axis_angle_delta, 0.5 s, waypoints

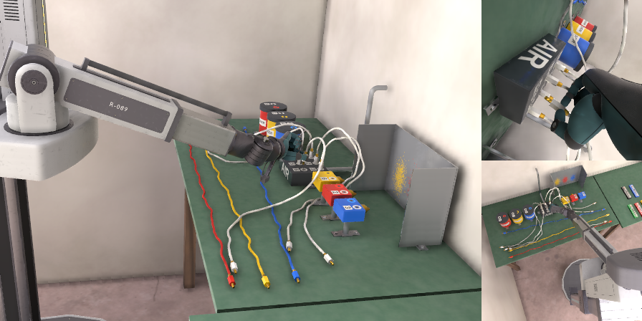R 716 418 895, 92 31 -24, -32 95 1, 0, tips 18 37 105, 19 57 103, 7 33 71, -8 29 64, -17 31 57. Base. Camera 678 -1195 1518, -10 92 -38, 99 13 5

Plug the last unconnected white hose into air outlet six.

position: 0.4 -0.3 -1.8; thumb: 0.2 1.8 -1.2; index: 0.3 -1.4 -1.0; middle: 0.0 0.0 0.0; ring: 0.0 0.0 -0.1; little: 0.1 0.0 0.1
base: 0.0 0.0 0.0
